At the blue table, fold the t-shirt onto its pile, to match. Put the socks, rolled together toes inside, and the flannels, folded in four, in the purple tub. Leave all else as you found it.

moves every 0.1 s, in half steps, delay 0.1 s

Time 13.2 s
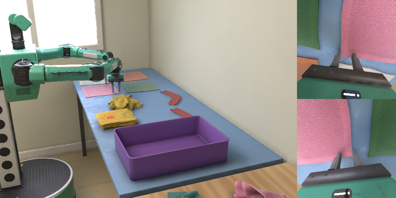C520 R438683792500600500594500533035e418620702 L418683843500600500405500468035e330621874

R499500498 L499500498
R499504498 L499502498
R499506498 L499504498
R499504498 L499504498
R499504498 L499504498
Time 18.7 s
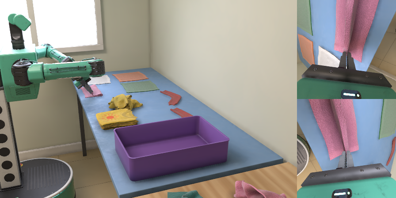C520 R395679776552584519579445527003e421612694 L375679827553583519422556473004e286623886

R495512495 L495510497
hold
hold
L500498500
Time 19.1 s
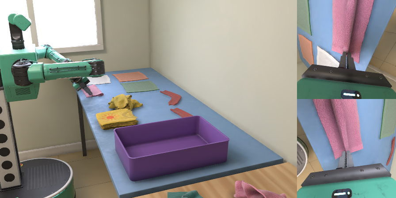C520 R395681776553583519578443527003e420612695 L374681826554582519422557473004e286623886

hold
R500496498500500500514 L498498500500500500514
L498496500
R500494498499500498532 L500494500502500500529
R499492498 L500494498
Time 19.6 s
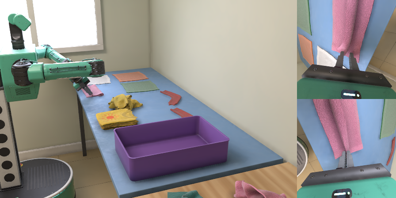C520 R395680776553582519578443527003e420612695 L374681827554582520422557473034e285623886

L499494498500500500500
R499494498 L499494498
R497492497500500502500 L497494497
R489494495498500508500 L489494493499500506500
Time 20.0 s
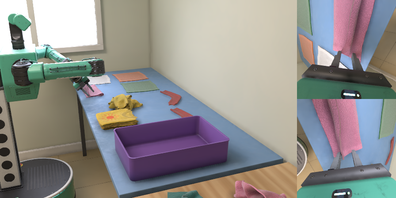C520 R394679775553583519578444528035e420611695 L374680827554582519422557473035e285623887

R480494491497502514500 L480492491495500513500
R476490490494500517500 L476490490494500517500
R474486490494500517500 L476486490494500517500
R474482490494500517500 L474482488494500517500e506482499
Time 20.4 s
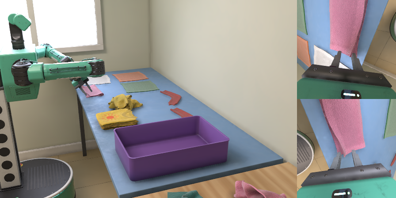C520 R390677774543589515584454529035e421612694 L369678825544588516417547471035e285621887

R474478490494500517500 L474478488493500519500
R476474490496500518500 L474474488493500519500
R478474491496500518500 L476472490496500518500
R485482492 L485480494498500510500
